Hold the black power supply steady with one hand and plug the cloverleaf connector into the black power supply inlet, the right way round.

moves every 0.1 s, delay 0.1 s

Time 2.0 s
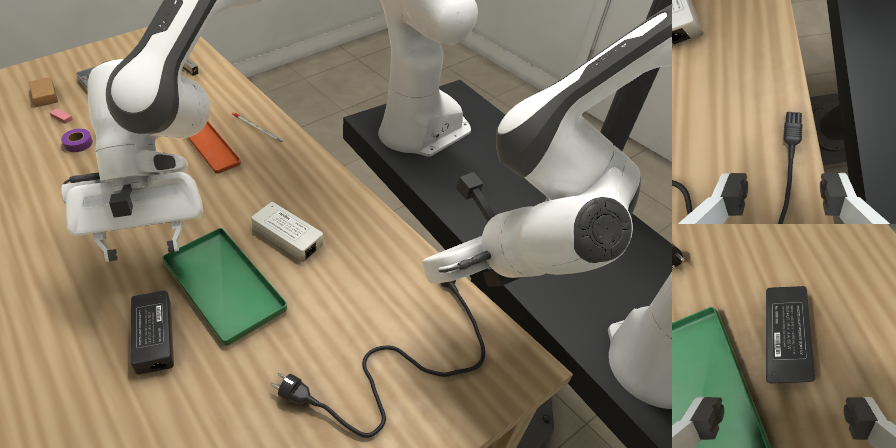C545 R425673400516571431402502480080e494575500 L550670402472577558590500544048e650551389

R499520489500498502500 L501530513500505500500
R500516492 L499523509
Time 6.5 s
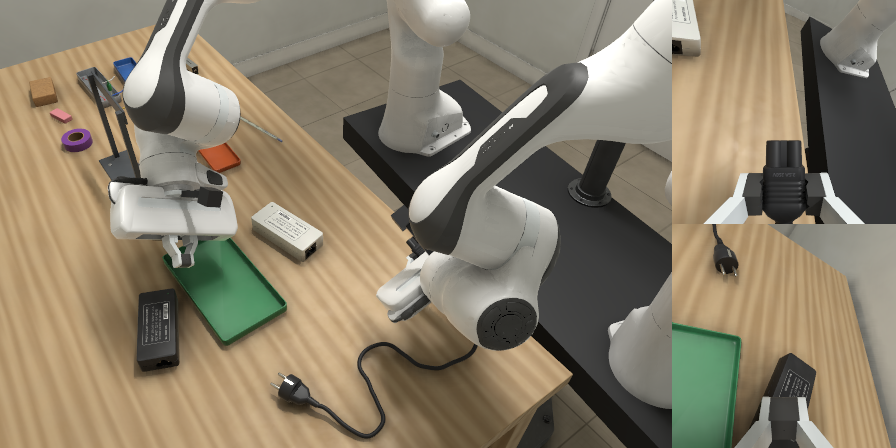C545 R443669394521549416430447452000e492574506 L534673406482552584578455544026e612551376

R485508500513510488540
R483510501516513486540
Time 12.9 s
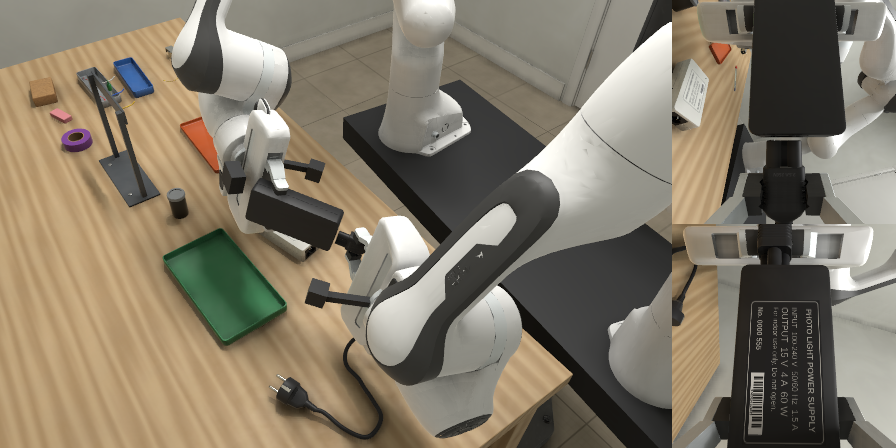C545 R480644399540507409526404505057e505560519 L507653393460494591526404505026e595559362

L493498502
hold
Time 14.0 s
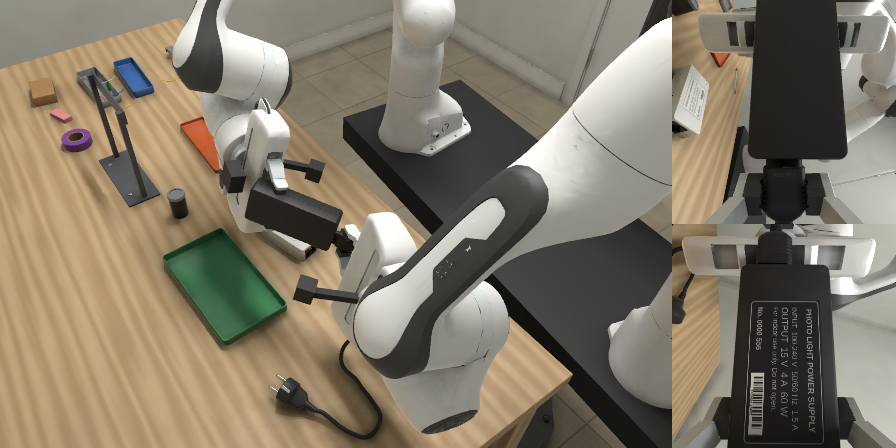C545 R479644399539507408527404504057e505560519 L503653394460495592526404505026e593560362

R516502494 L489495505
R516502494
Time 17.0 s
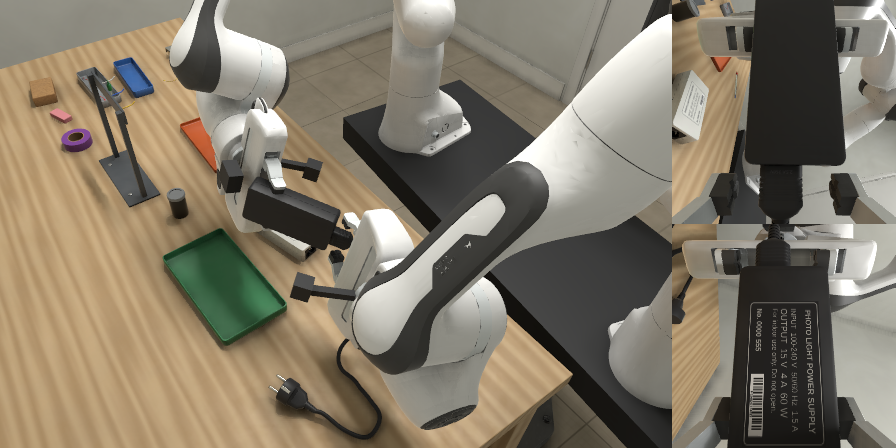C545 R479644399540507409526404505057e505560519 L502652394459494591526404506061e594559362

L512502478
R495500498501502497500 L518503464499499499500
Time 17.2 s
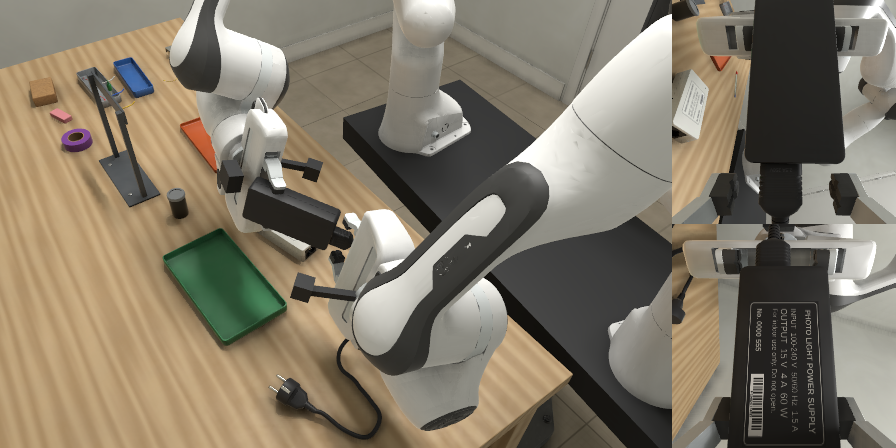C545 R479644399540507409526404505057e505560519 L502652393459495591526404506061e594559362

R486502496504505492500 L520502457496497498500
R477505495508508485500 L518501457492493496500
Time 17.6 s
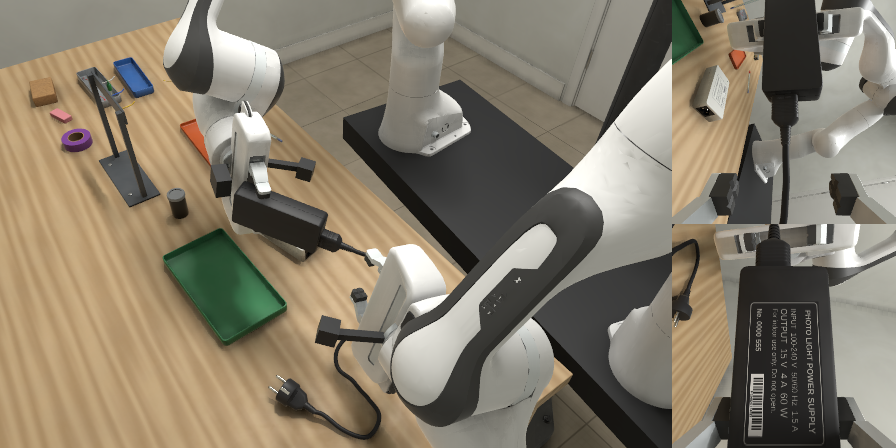C545 R473645398535508407514401497057e502562519 L510653376454501589522403513061e600557360

R466512492515515475500 L510495474488490494500
R467513492517515474500 L507496482492493496500
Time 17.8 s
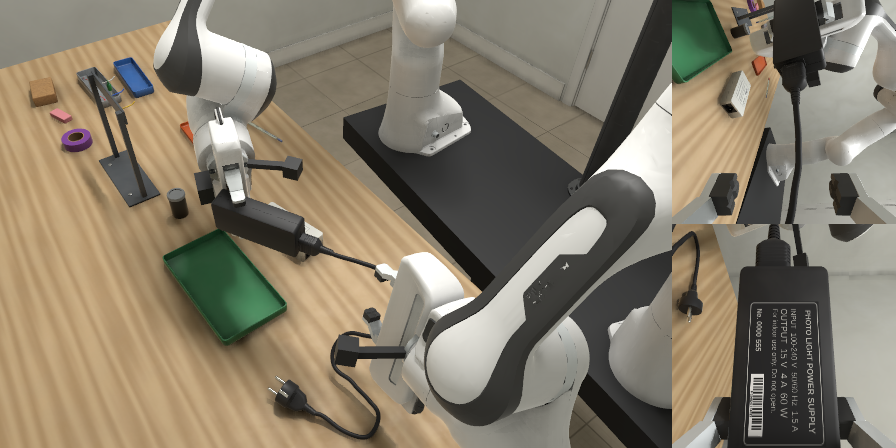C545 R466647396527512405496401486057e500563518 L513653368446512583516404524061e607554363

R468514492518515475500 L503498492496497498500
R469516492518515475500
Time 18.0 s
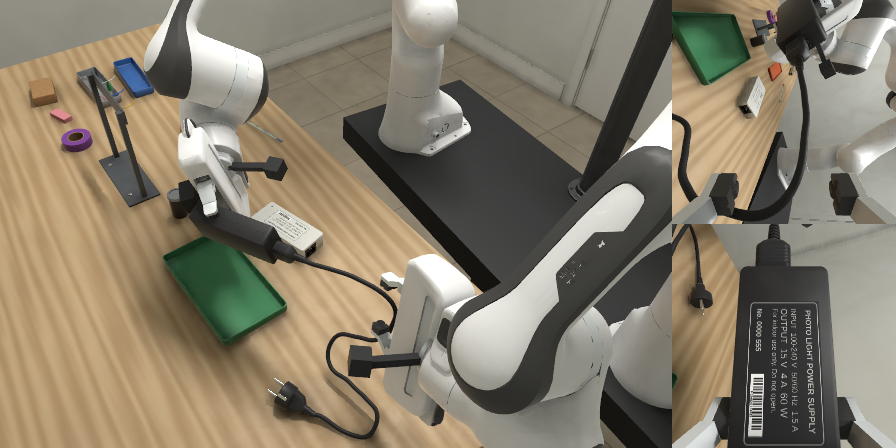C545 R458650394520520404474407476057e497565517 L515652364442519579511406531061e612552365

R470517493518515476500
R471517495518515477500
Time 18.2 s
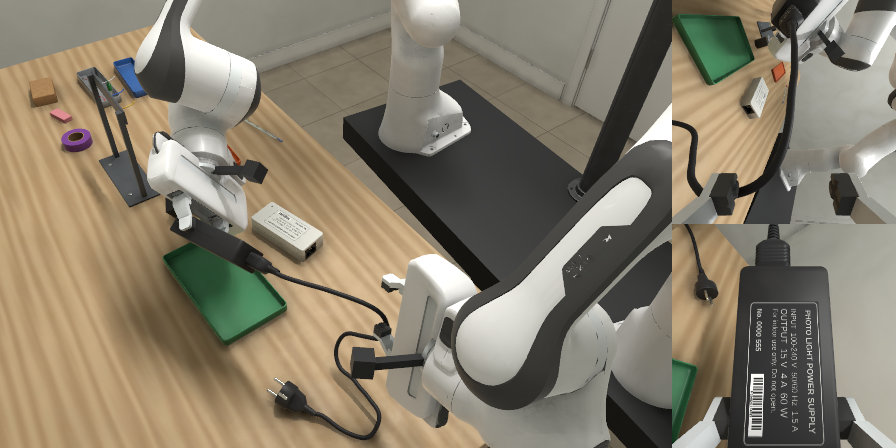C545 R452654392515530406453418467057e495568514 L515652364442521579510406532060e613552366

R475517495518514479500
R476519494518513480500
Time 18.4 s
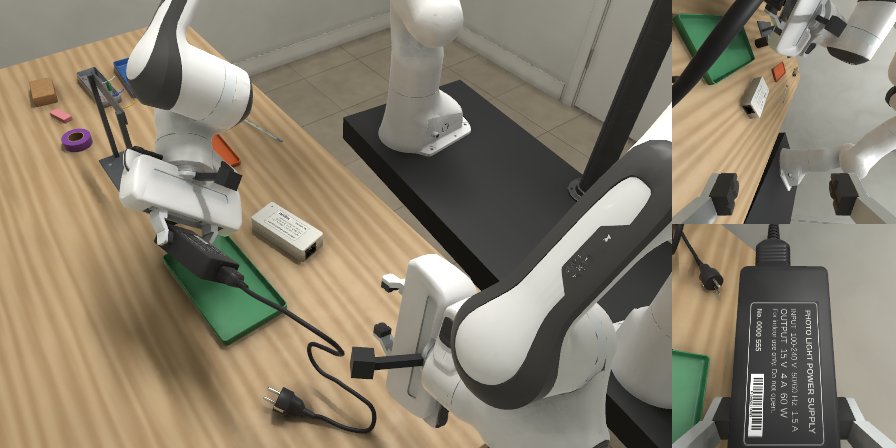C545 R445658391511540409435434463057e493570511 L515652364442521579510406532061e613552366

R476522494518513480500e503511473
R476525495518514481500e507512467
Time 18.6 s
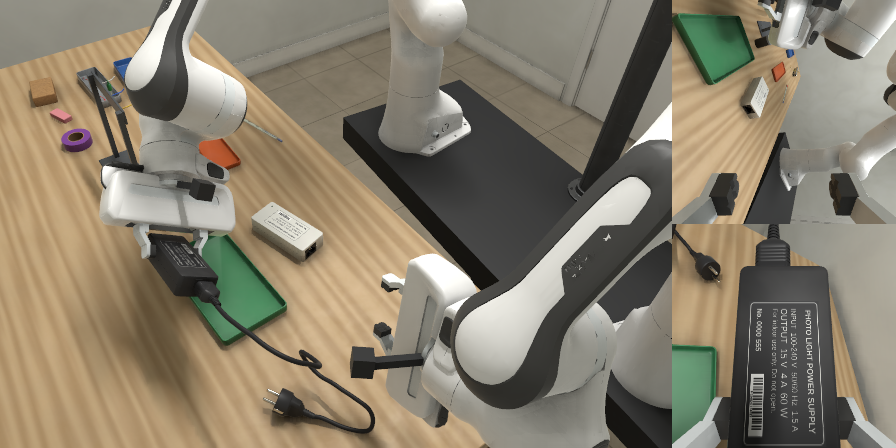C545 R440662390510551415422451461057e492573507 L515652364442521579510406532061e612552366

R477527494518514482500e504517469
R478531495517514483500 L500500500
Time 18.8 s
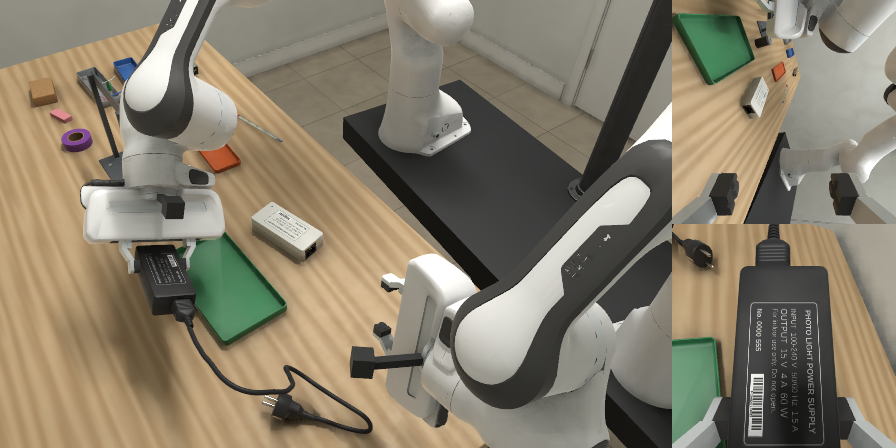C545 R434668389511561422412470464057e494576500 L515652364442521579510406532061e612552366

R480537496515512485500
R484539496511509489500
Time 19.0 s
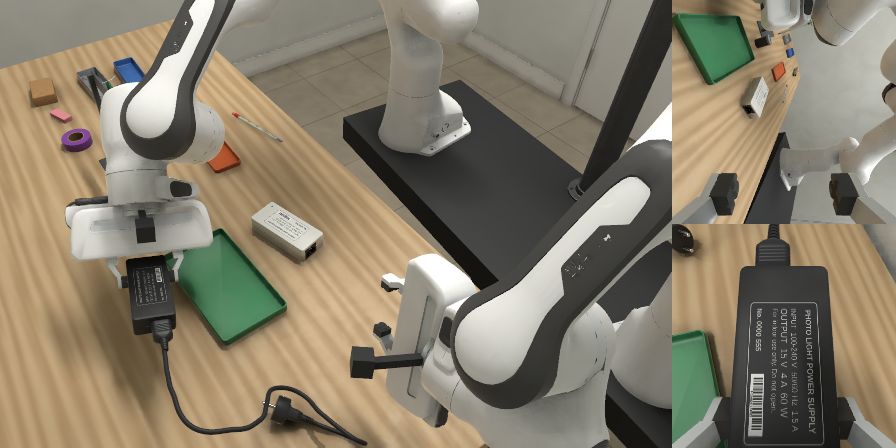C545 R429675388512570430405488471057e493581494 L515652364442521579510406532061e612552366

R489536497505505495500
R494530499
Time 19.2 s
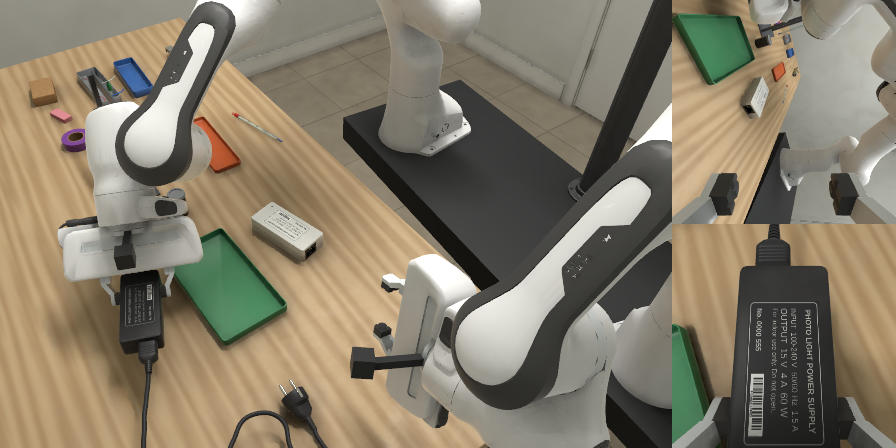C545 R425684387514575436403499478057e491588489 L515652364442521579510406532061e612552366

R497523499
R499516500
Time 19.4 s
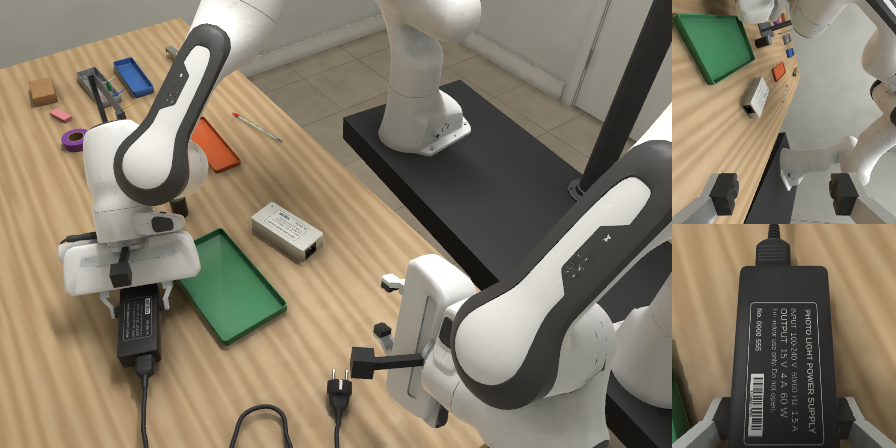C545 R424691387514576436402500479057e489593487 L515652364442521579510406532061e612552366

R500507500
hold
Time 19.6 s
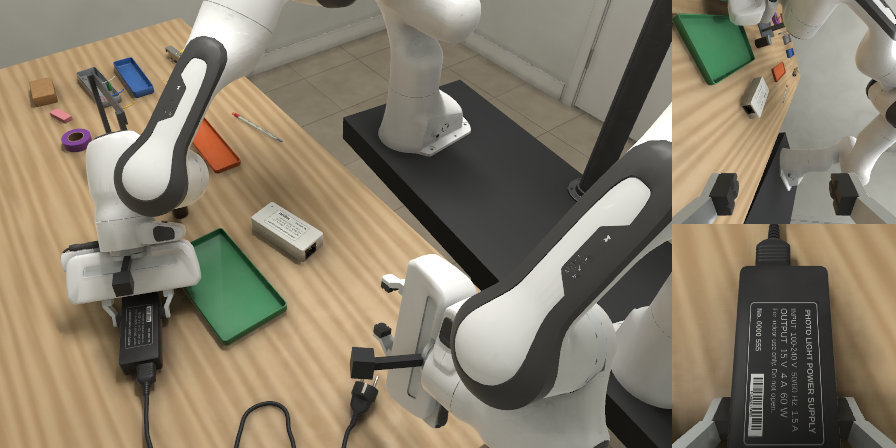C545 R424695387514576436402500479057e488595486 L515652364442521579510406532061e612552366

hold
R500500500500500500519
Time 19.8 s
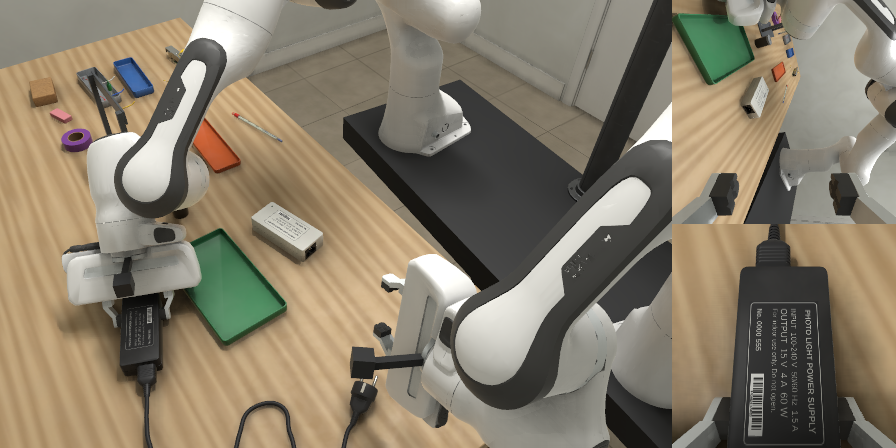C545 R423695387514576436402500479057e488595486 L515652364442521579510406532061e612552366

hold
hold
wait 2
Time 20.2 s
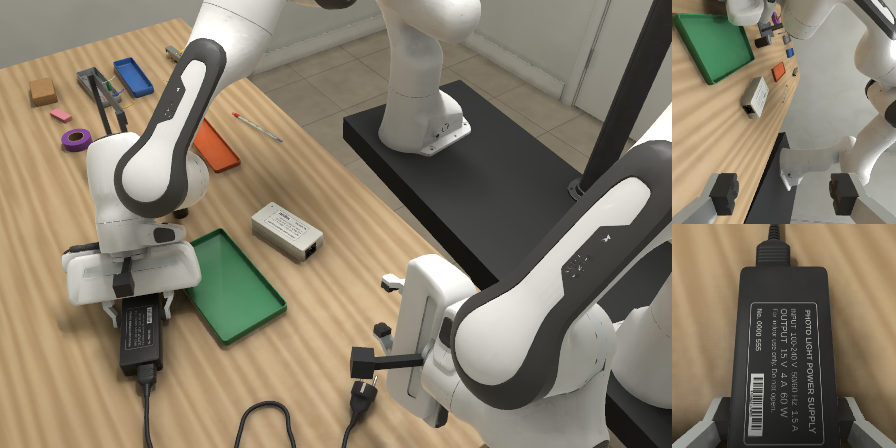C545 R423695387514576436402500479057e488595486 L515652364442521579510406532061e612552366

hold
hold
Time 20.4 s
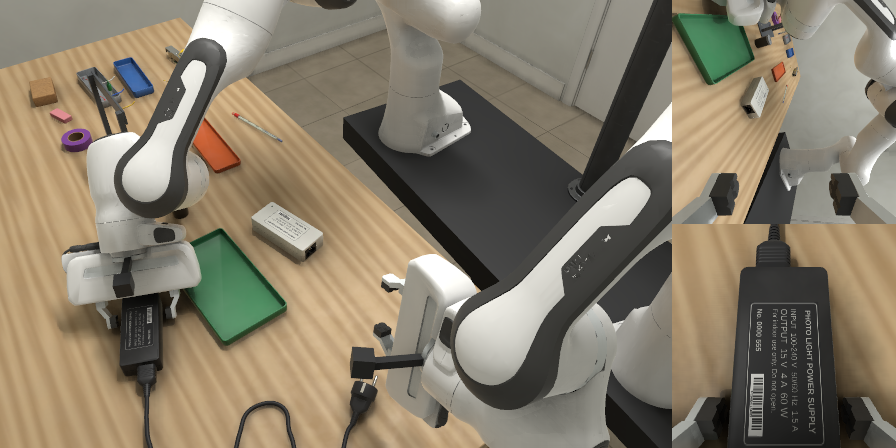C545 R423695387514576436402500479076e488595486 L515652364442521579510406532061e612552366

R499494506
R497484513
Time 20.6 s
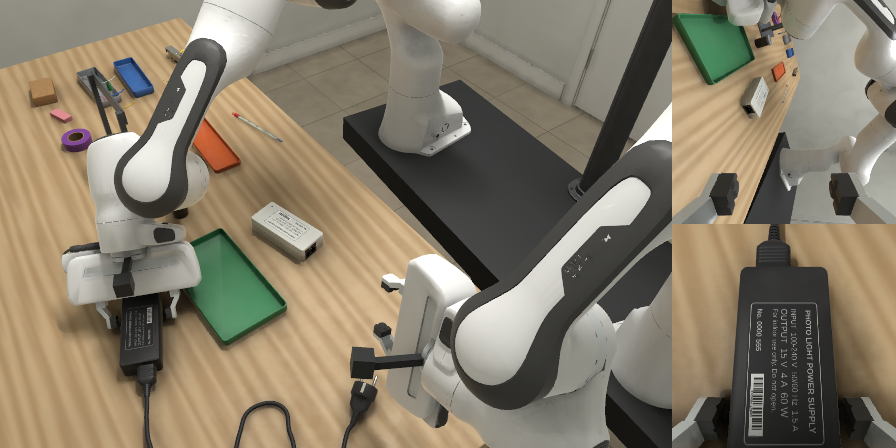C545 R424695387514576436402500479076e488595486 L515652364442521579510406532061e612552366

R494471520500501502500
R494463524501504505500
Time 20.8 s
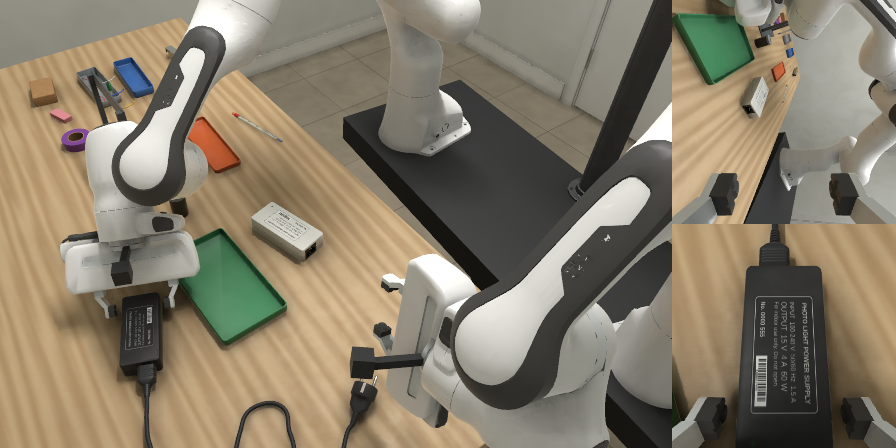C545 R423691390513576436402499479076e488592488 L515652364442521579510406532061e612552366

R493460524501508510500
R494462520502511514500
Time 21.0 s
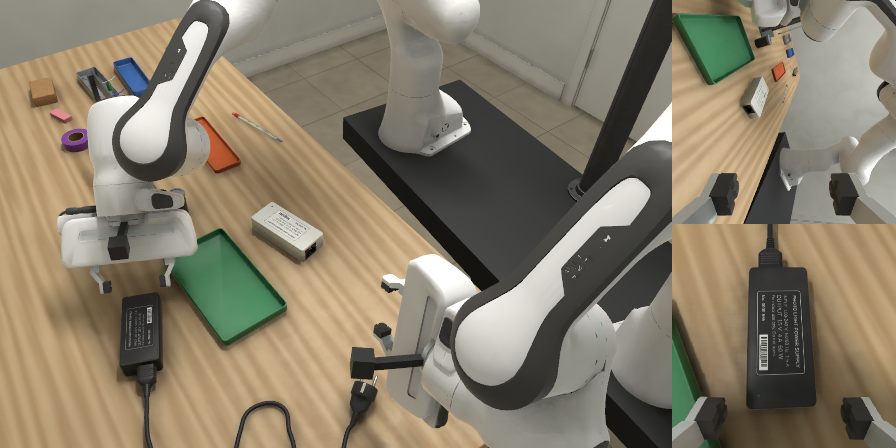C545 R421682396506576436402494484076e491585492 L515652364442521579510406532061e612552366

R495469516502512514500
R497473512502510513500
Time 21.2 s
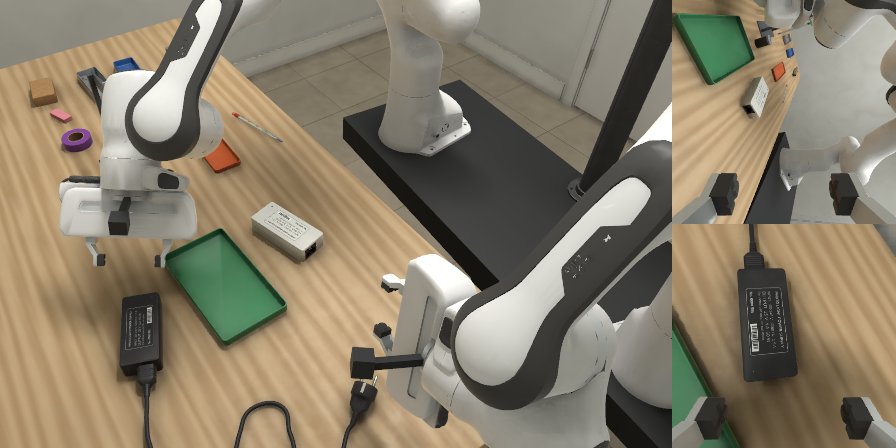C545 R420674400492577436402483492076e496578494 L515652364442521579510406532061e612552366

R497483507502507508500
R499493502
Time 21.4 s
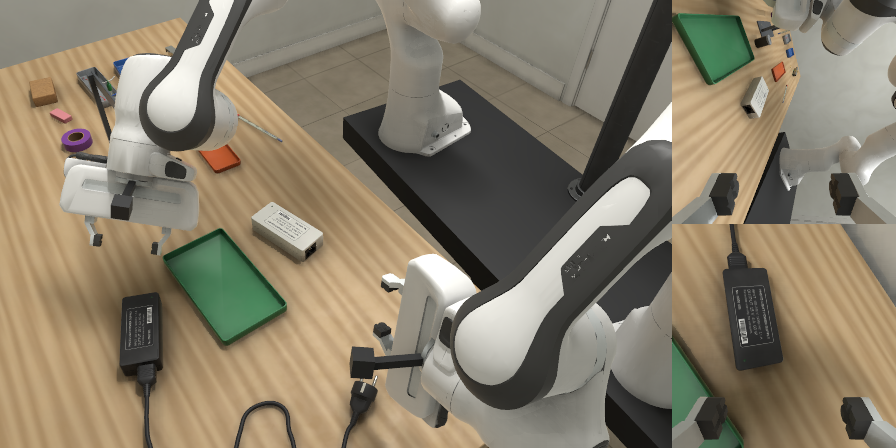C545 R419668403481576438403475499076e500573496 L515652364442521579510406532061e612552366

hold
hold
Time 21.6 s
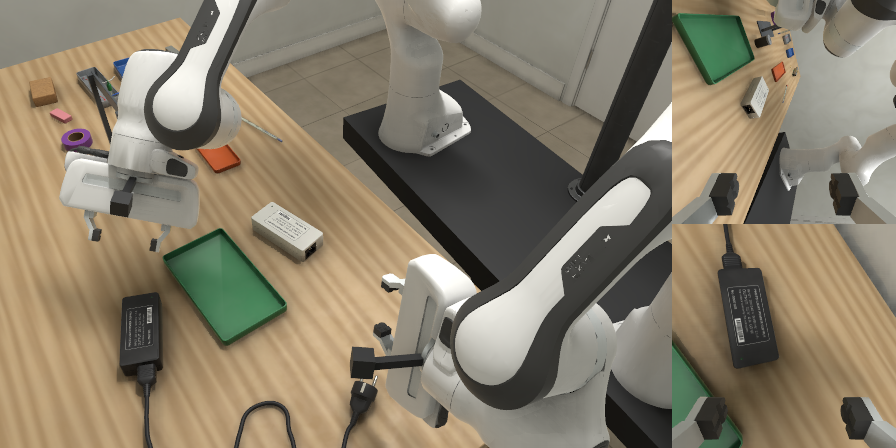C545 R419668403479576439403474500076e501572496 L515652364442521579510406532061e612552366

hold
hold
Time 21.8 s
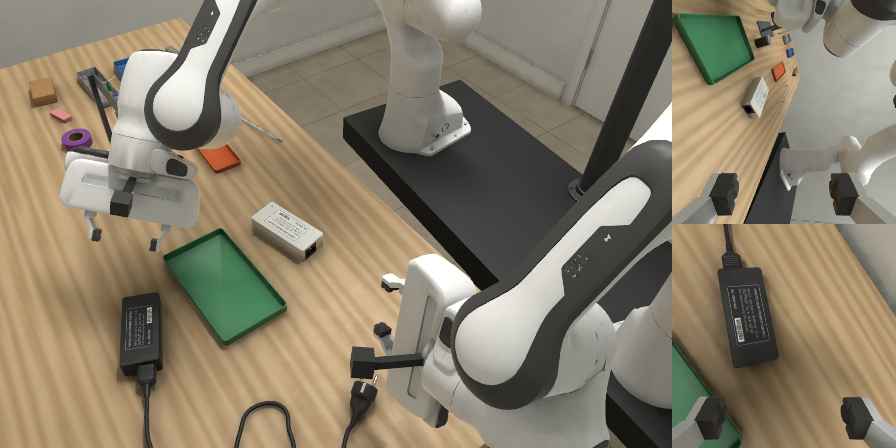C545 R419668403479577439403474500076e501572496 L515652364442521579510406532061e612552366

hold
hold
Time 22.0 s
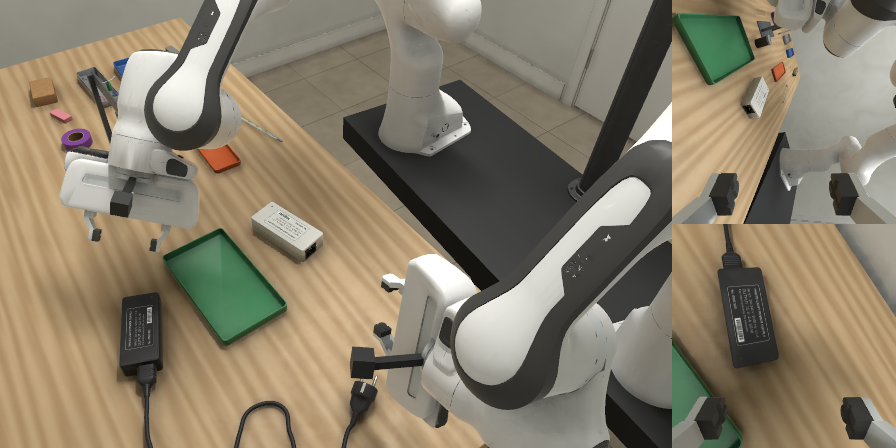C545 R419668403479577439403474500076e501572496 L515652364442521579510406532061e612552366

hold
hold
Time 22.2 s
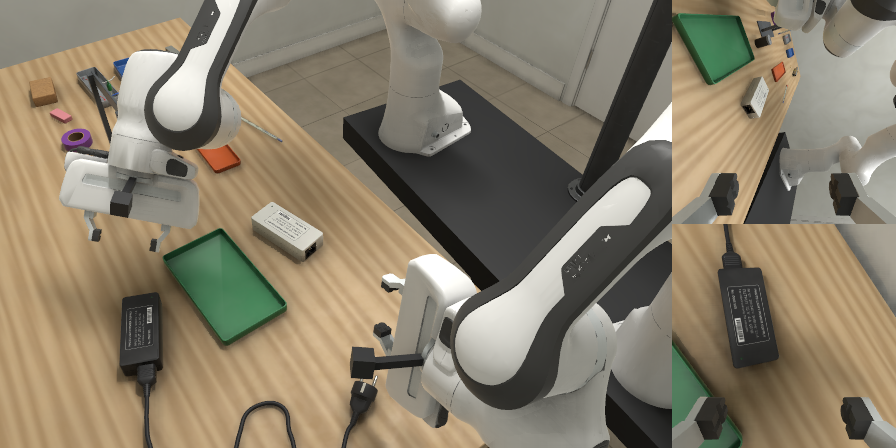C545 R419668403479577439403474500076e501572496 L515652364442521579510406532061e612552366

hold
hold
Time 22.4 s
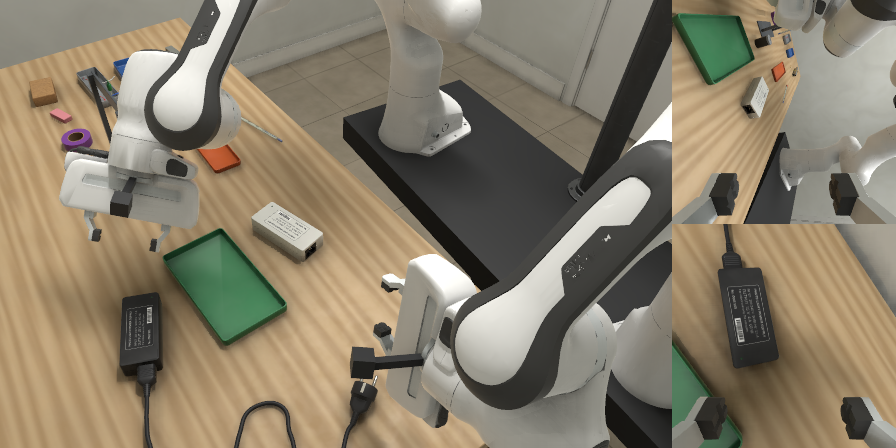C545 R419668403479577439403474500076e501572496 L515652364442521579510406532061e612552366

hold
hold
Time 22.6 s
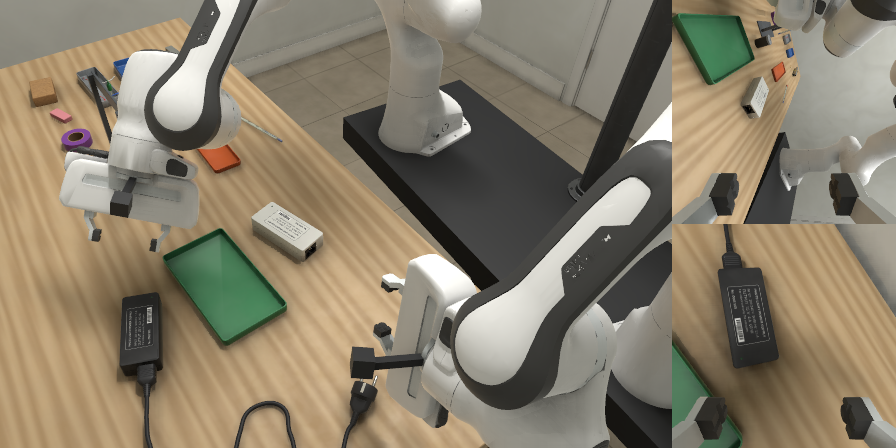C545 R419668403479577439403474500076e501572496 L515652364442521579510406532061e612552366

done
